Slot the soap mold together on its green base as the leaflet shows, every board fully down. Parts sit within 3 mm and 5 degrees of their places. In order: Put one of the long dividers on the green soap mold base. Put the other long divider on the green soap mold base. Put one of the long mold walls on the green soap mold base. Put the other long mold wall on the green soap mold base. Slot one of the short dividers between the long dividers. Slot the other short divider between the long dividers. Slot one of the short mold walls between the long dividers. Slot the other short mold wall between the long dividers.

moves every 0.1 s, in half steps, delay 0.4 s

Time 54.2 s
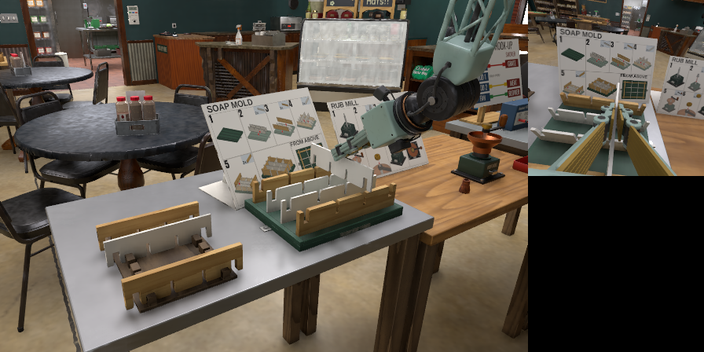C523 R550586495457559569585499553005e594426397

R499516502
R499522504
R497526501
R500530500
R501532498
R501528498
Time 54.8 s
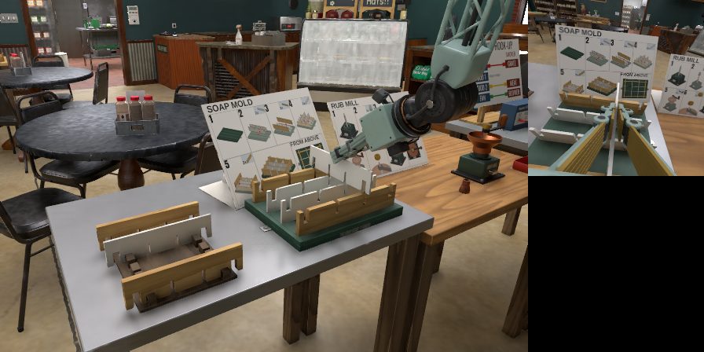C523 R550588496457559569585500553005e594427398

R500526500
R500528500
R500526500
R500524500
R500524500
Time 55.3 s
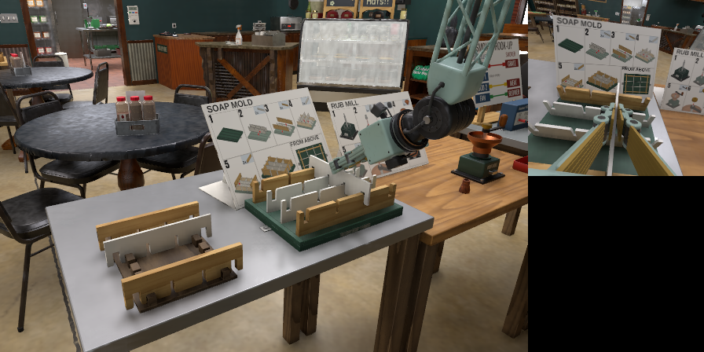C523 R550596496457558569585500553005e593433405

R500518500
R500512500
R500506500
hold
hold
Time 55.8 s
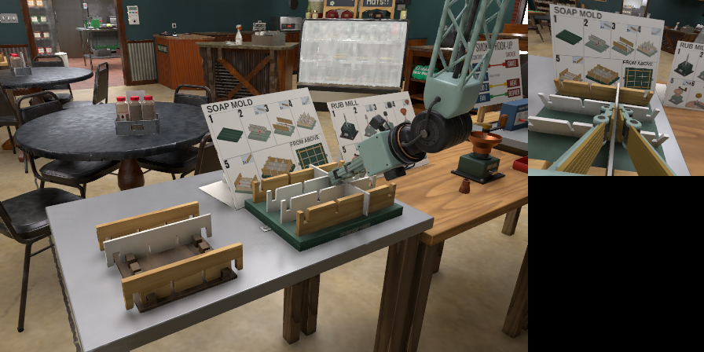C523 R550603496457558569585500553005e592438410

R500500500
hold
hold
hold
R500500500500500500514
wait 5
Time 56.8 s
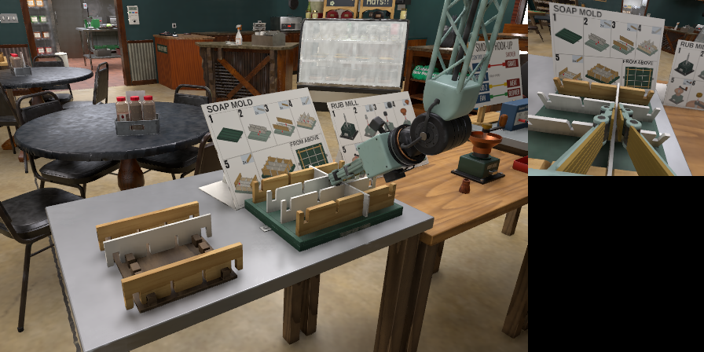C523 R550603496457558569585500553005e591439411

R500494500
R500478500
R496460499500496500500
R485440493500490500500
R475442488498480499500
R461462483500472500500
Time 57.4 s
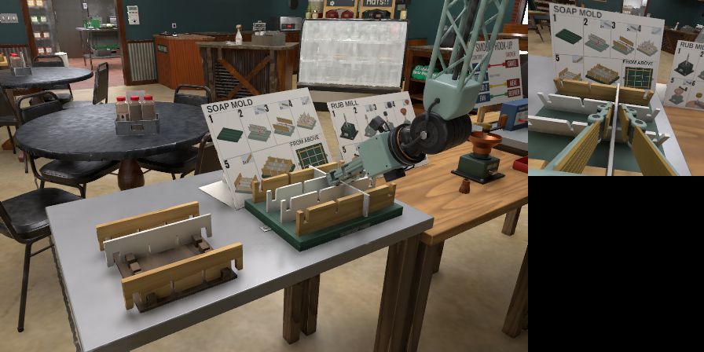C523 R550603496457558569585500553020e592439410

R456490481499466502500
R450502479499462502500
R453502476499460502500
R453502476499460504500
R453504476499460504500
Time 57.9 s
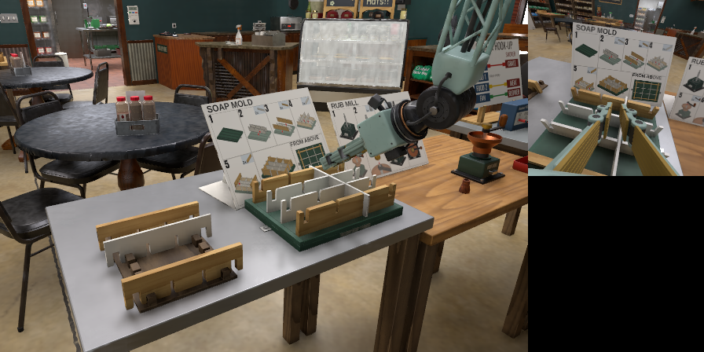C523 R544591493447559562576499565020e594430402

R453504476499460504500
R452504478499462502500
R452502478499462502500
R453502476499460504496
R453504476499462504500
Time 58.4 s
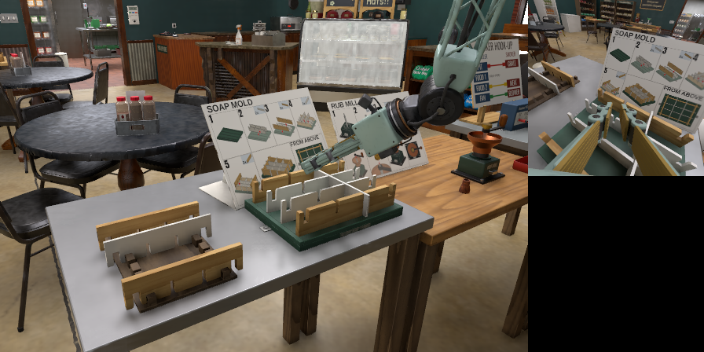C523 R531591487430558541550499587020e597433405

R453504476499462502500
R453504476499462502500
R454506479497462501500
R453504476499462504500
R453502476499464504500
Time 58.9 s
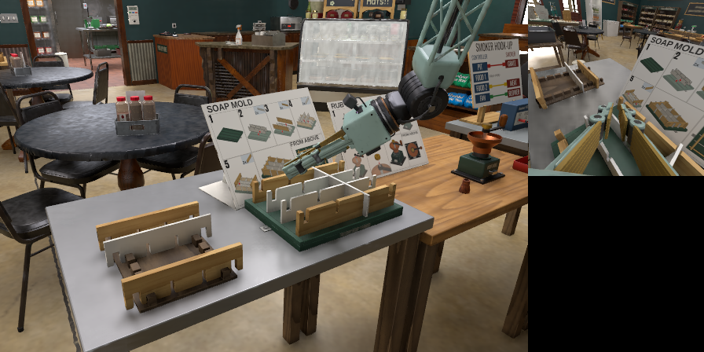C523 R518592481420558515518500598016e595439411

R454502479499464502500
R453502476499464502500
R449504475499464502500
R448504473499466504500
R444504471499466504500
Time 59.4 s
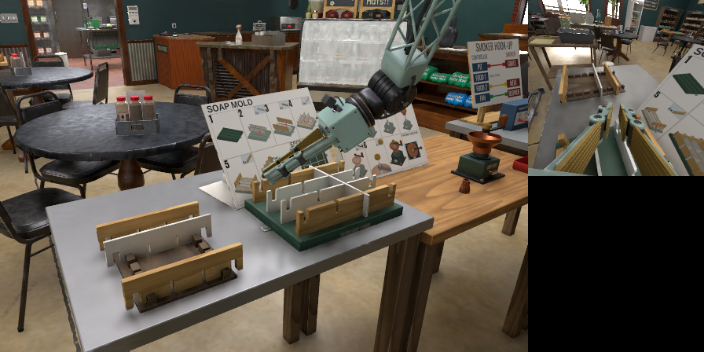C523 R506592475420558487484500599016e589447417

R446506472499472502500
R452506474499482502500
R467504479499492504500
R484502491
R497500497501500503500
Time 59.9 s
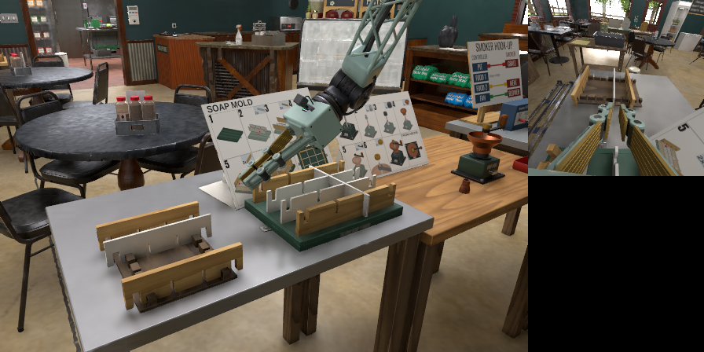C523 R492593468428558461452500588016e577458422

hold
hold
B500502500
B500511500
B500524500
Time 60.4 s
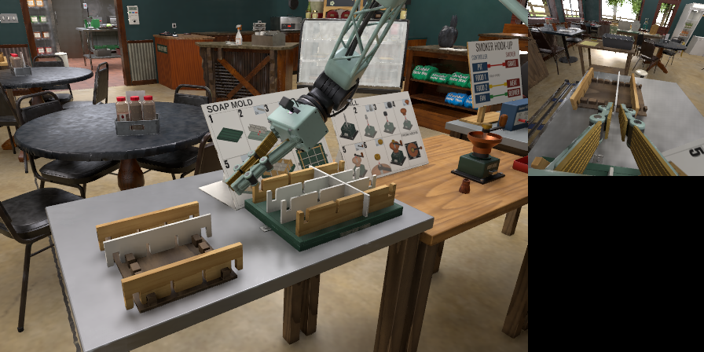C523 R486594464430557457447500585016e570462423

B500538499
R498500499 B500548499
B499555499
B499556499
B500553499
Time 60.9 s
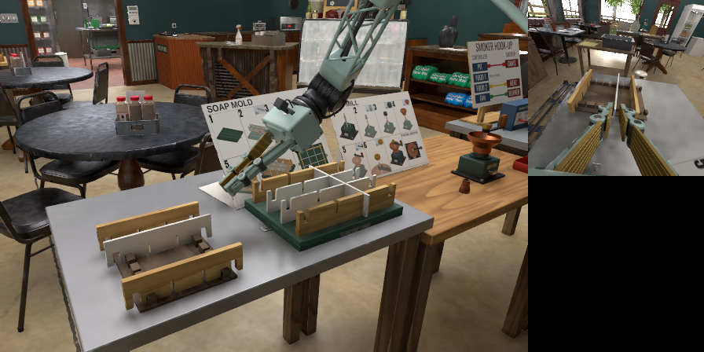C523 R480594461430557457447500585016e567462420

B500547499
B500536499
B500523500
B499509500
hold
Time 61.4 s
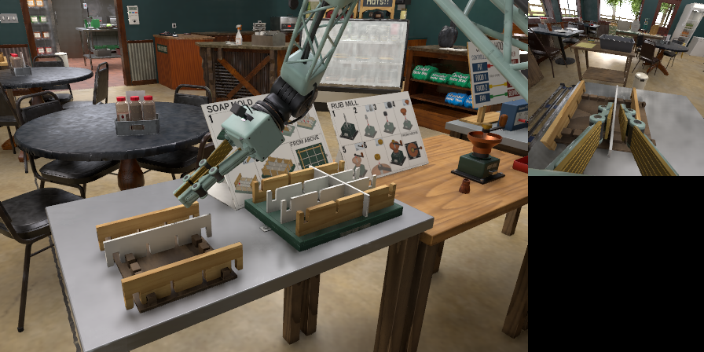C523 R456594446430557457447500585016e543461405

hold
hold
hold
hold
R493514496
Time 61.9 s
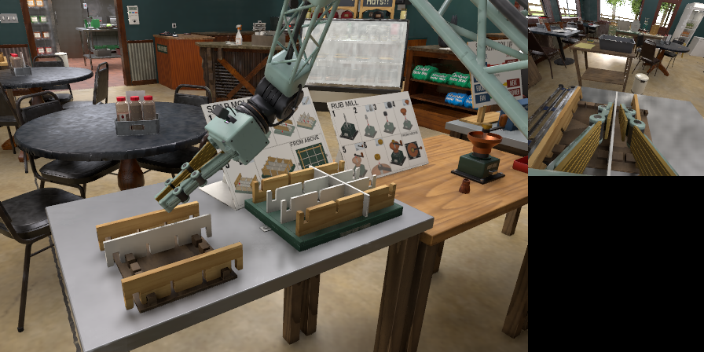C523 R450594442430557457448499585016e534461399

R486530491
R480544489501498498500
R482546490
R486542491
R490534493
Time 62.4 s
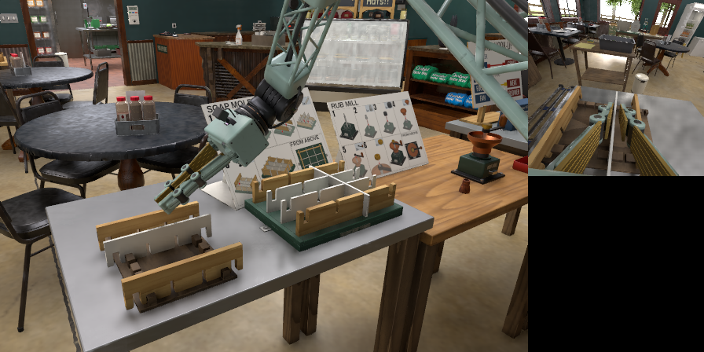C523 R449596442430557457447500585016e534462400

R495524496
R498518499
hold
hold
hold
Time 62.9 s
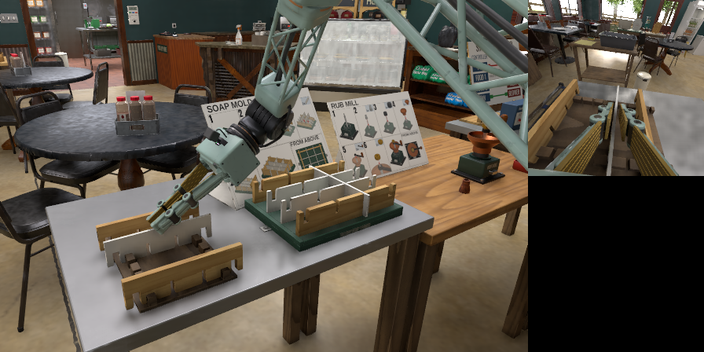C523 R445606439431557456446500584016e529469403

R500500500500500500484
hold
hold
hold
hold
hold
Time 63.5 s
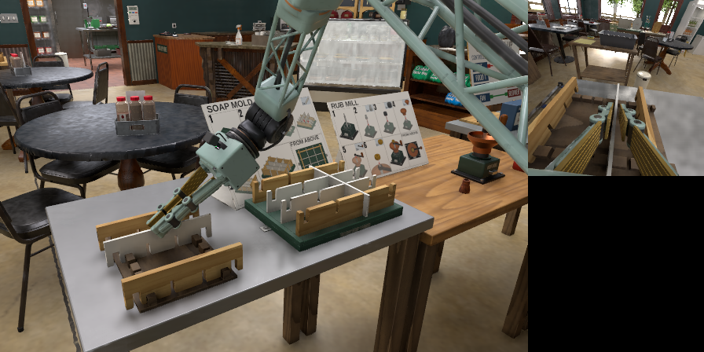C523 R445608439431558457447500585016e529470403

R500496500
R500478500
R502456501
R511432506
R523416514500500500500
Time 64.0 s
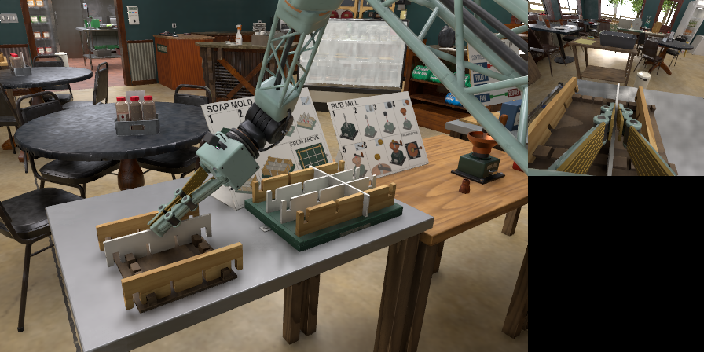C523 R445608439431557456447500585005e529470403

R543416524500506500500
R558430535500514500500
R566456538497522501500
R568480536497530501500
R565494533499534502500
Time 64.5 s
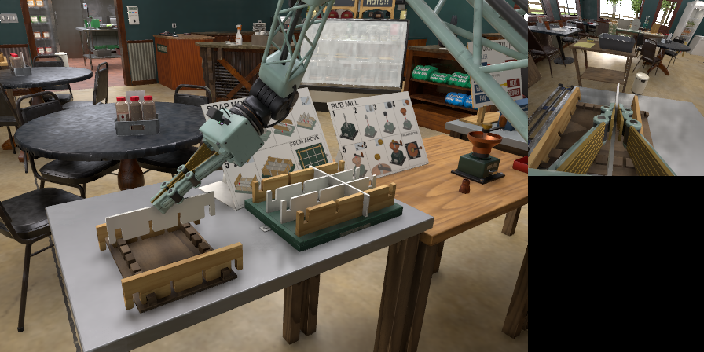C523 R448592441430558458448499585005e532461399

R564498531500536500500
R561500532501536498500
R561500532501534496500
R561500532499534496500
R561500532499534497500
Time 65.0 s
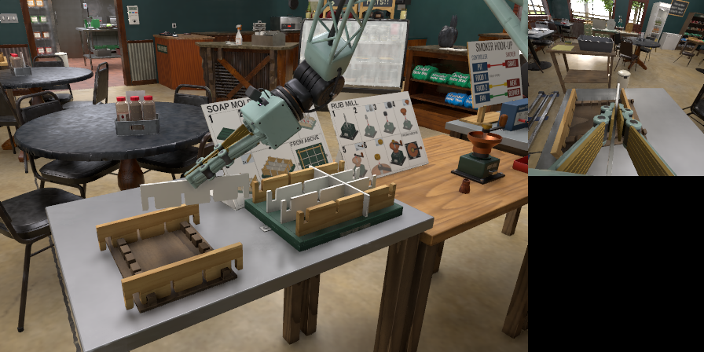C523 R466584451421557477472499596005e548449394

R561500532501536498500
R562498530501536498500
R562500530501536498500
R561500532499536497500
R562500530499536497500
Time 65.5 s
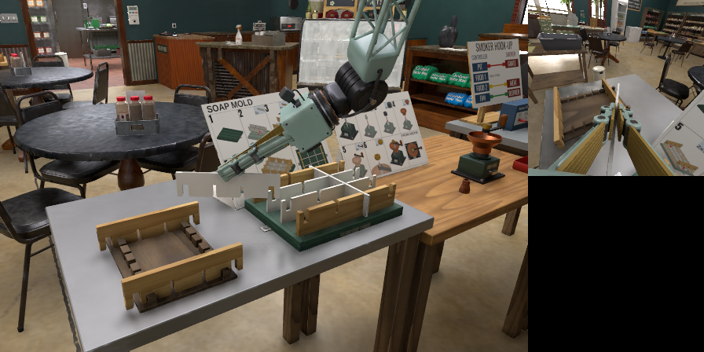C523 R482584460418557504504500600005e560440389

R562500530501536496500
R561500532501536496500
R559500532499536497500
R561500534501536498500
R561500532501538498500
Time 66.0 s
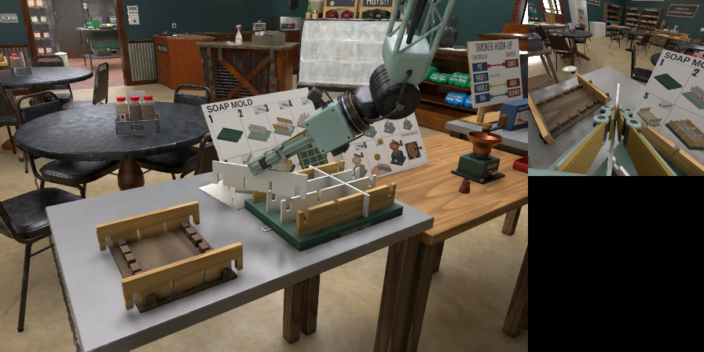C523 R499584468423557530537500593005e568434384

R561498532501538498500
R561498532501538498500
R557500533501536498500
R552502529501534498500
R539508523501526498500
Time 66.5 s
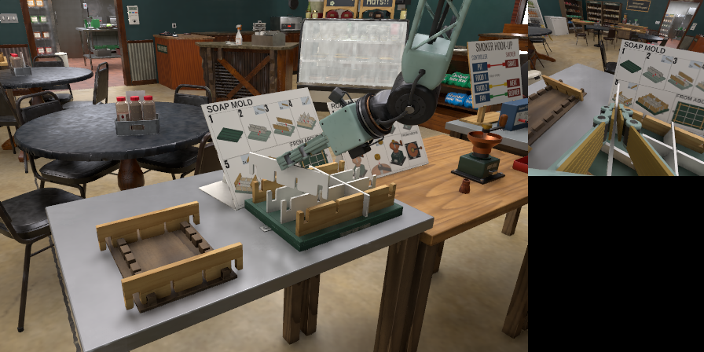C523 R516584476437557553565501576005e571430380

R525510514501518496500
R512508510501510498500
hold
hold
hold
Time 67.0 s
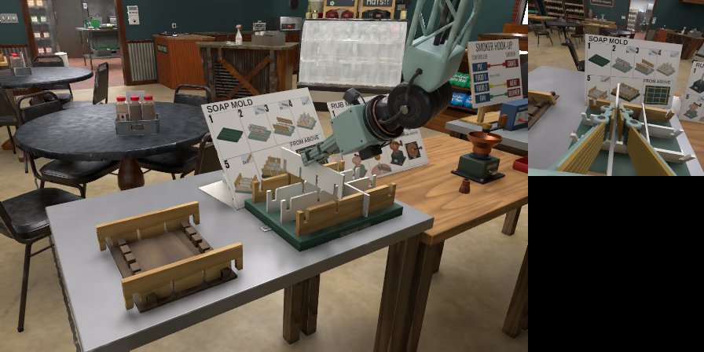C523 R530585483454557568583501556005e572428379

hold
hold
hold
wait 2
R499508502
R499516502
